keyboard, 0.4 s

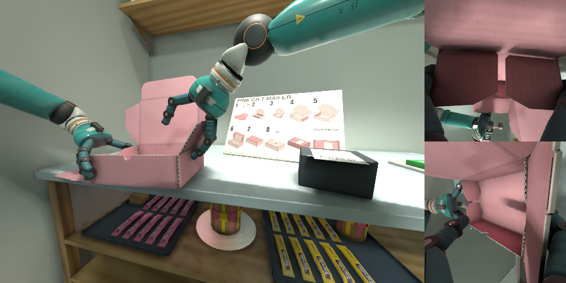R -77 30 340, -63 70 34, 68 71 -17, 91, tips 0 -48 146, 12 58 146, -12 61 145. L -251 112 384, 79 59 -17, 21 0 98, 126, tips 0 96 132, 12 -85 139, -12 -93 134. Base. Head 14 8. Camera 946, 0 14 99, 100 0 0

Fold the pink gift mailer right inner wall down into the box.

R> f1 x14
